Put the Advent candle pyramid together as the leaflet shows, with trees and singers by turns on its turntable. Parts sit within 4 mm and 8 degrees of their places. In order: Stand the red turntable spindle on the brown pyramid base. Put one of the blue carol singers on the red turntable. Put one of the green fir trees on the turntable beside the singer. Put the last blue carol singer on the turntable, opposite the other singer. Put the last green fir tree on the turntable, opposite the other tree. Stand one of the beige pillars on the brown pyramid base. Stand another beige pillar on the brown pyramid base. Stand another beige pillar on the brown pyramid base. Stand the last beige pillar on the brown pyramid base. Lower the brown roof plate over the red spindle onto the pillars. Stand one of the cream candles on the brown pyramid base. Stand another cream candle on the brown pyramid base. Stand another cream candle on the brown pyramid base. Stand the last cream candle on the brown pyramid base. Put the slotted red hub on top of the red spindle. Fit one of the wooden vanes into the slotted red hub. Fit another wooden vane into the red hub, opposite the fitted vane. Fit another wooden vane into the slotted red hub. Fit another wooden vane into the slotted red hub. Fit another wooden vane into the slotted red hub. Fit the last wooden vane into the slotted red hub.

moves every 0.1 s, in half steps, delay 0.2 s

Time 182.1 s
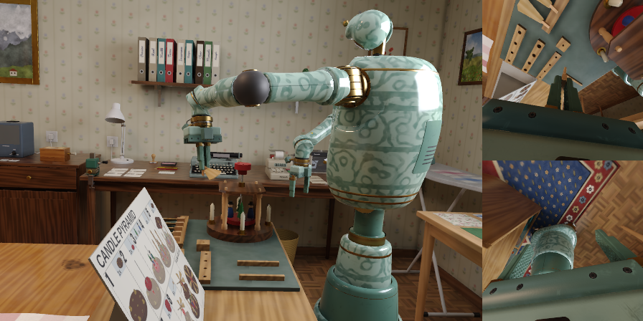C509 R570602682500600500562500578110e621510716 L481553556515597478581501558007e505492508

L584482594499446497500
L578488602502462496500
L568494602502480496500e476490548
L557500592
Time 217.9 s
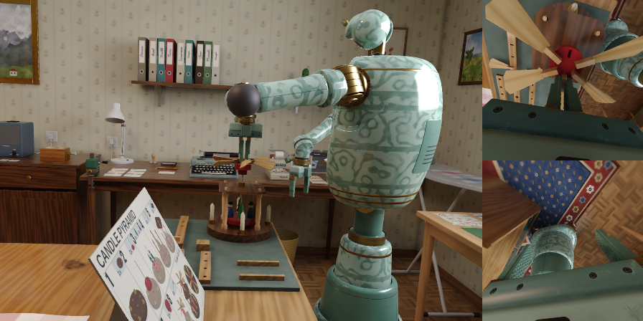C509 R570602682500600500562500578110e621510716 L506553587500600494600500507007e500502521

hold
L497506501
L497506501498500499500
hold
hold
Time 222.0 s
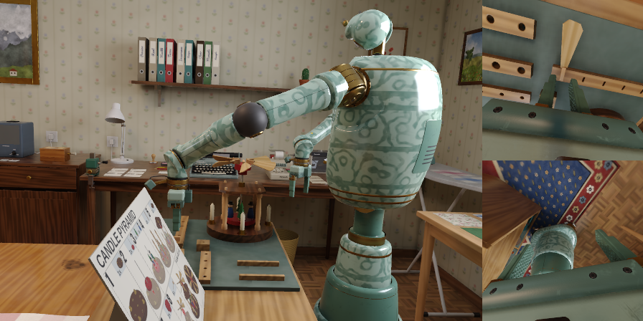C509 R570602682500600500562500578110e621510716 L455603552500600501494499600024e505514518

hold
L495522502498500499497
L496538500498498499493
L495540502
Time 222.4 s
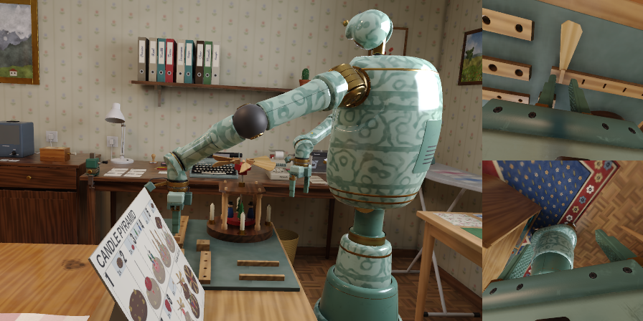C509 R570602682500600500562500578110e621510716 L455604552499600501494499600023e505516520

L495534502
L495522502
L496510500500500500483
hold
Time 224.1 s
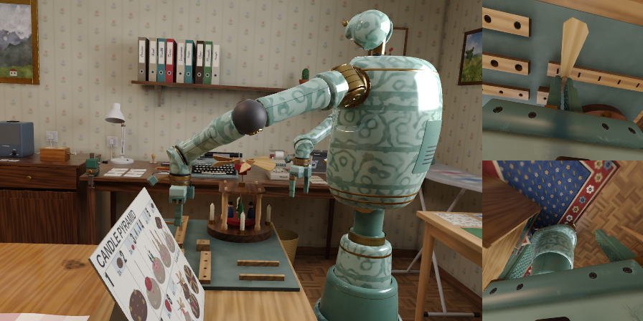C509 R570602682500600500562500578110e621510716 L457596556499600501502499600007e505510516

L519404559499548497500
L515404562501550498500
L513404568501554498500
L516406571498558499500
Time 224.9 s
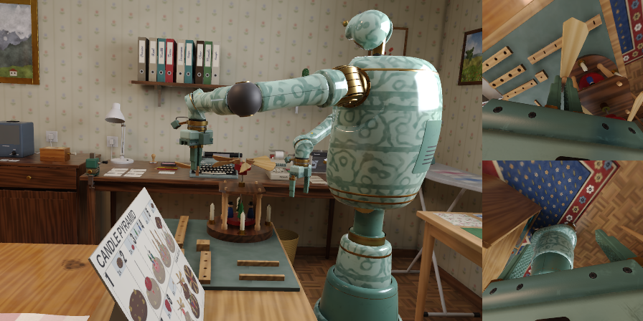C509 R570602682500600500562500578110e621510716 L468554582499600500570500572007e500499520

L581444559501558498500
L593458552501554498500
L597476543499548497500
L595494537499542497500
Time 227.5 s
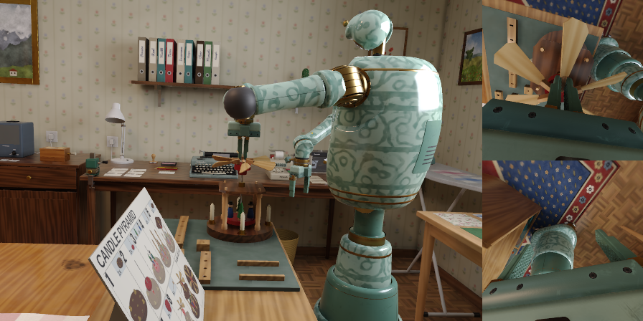C509 R570602682500600500562500578110e621510716 L505553600500600504600500507007e498504529

hold
L497506503500500500500
hold
hold
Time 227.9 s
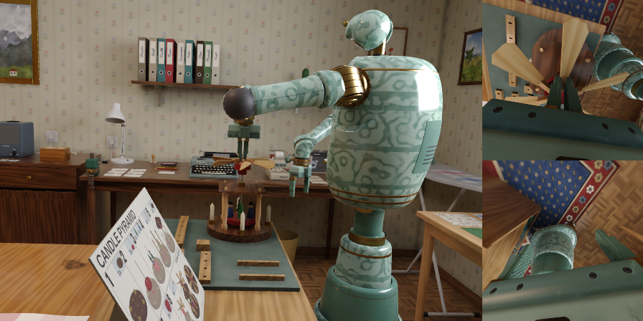C509 R570602682500600500562500578110e621510716 L505554601500600501600500507007e497504530

L497504503500500500510
L497502503500500500507
L497488503
L495472497
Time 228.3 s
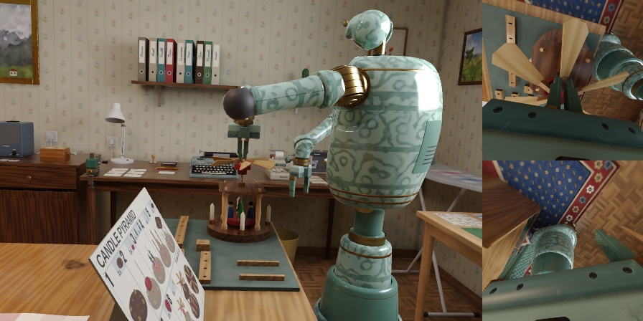C509 R570602682500600500562500578110e621510716 L505554601500600502600500507017e497504530

L487462485
L478460470
L469468448
L459480431498500499520
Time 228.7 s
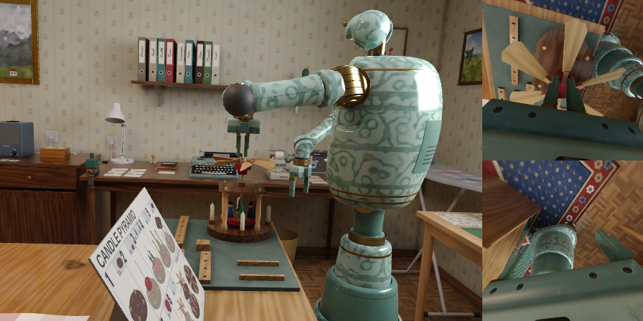C509 R570602682500600500562500578110e621510716 L504548599500600502600500507014e497501528

L451492416
L448502408500500500532
L447508405500500500500
L447510405500500500507
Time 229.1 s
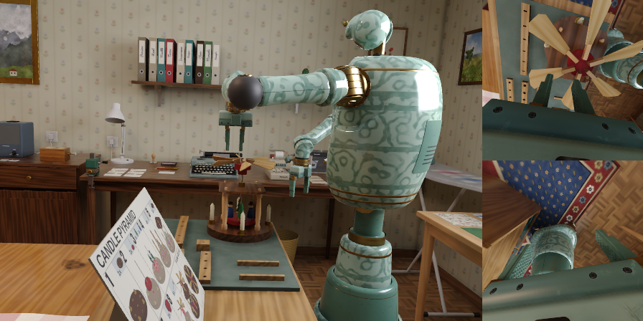C509 R570602682500600500562500578110e621510716 L495543582500600502600500507048e504495510

L451510411
L455508420
L466506440
L476504462
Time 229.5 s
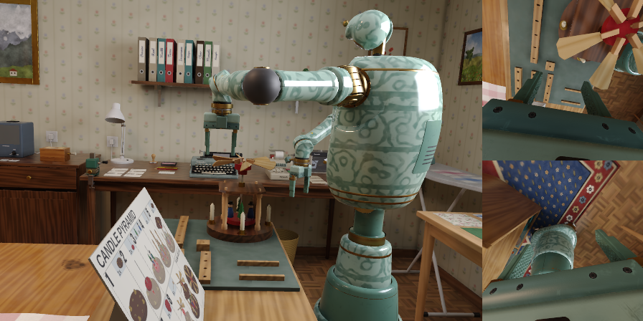C509 R570602682500600500562500578110e621510716 L485544565500600502600500507070e511491500

L486504483
hold
hold
hold
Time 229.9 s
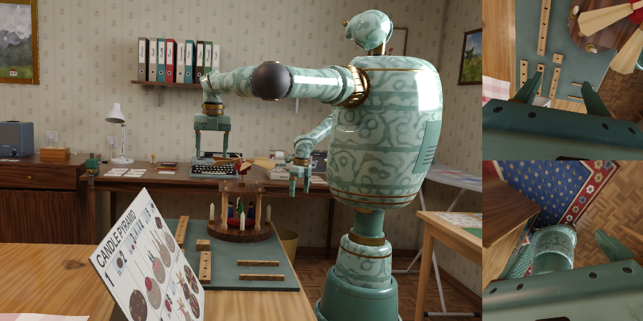C509 R570602682500600500562500578110e621510716 L480545555500600502600500507070e515489495

hold
hold
L497500503
hold
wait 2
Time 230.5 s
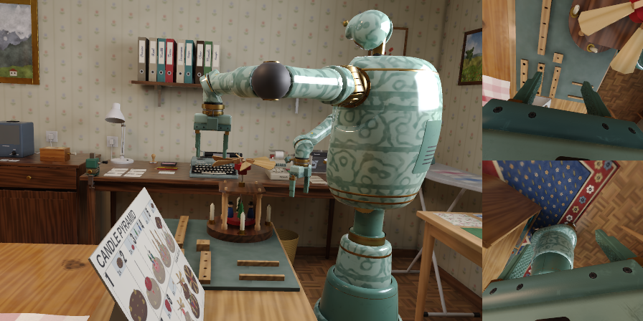C509 R570602682500600500562500578110e621510716 L480545555500600502600500507070e515489495

L497502503
hold
hold
hold
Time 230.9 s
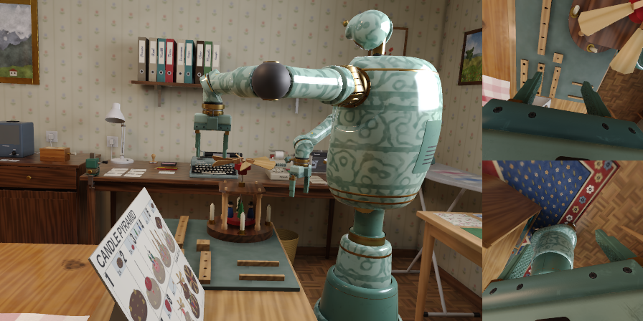C509 R570602682500600500562500578110e621510716 L480545555500600502600500507070e515489495

hold
hold
hold
hold
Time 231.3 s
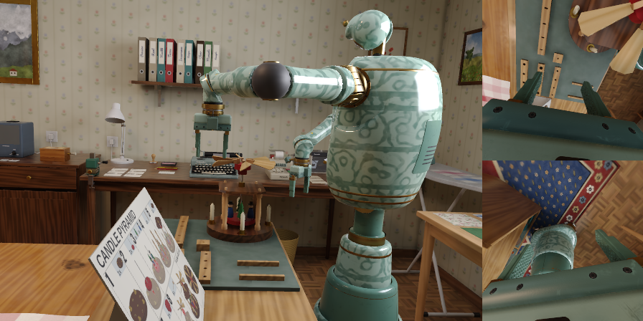C509 R570602682500600500562500578110e621510716 L480545555500600502600500507070e515489495

done
